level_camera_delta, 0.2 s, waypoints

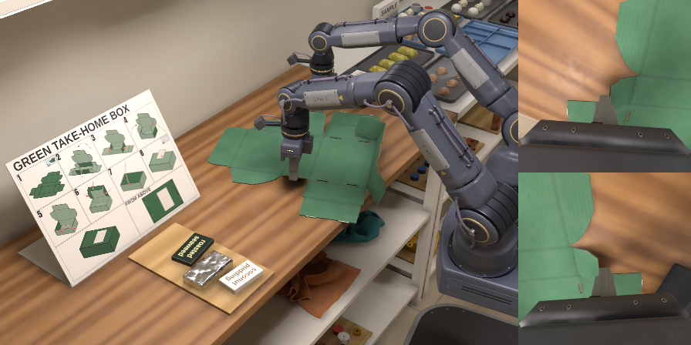R 172 1008 1824, 0 100 1, 25 -1 97, 0. L 82 1008 1475, 0 100 -1, 24 1 97, 0. Base. Camera 1065, 0 56 83, 100 1 0

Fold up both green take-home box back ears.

R486484445489500502501 L515484553511501497501 B500500500
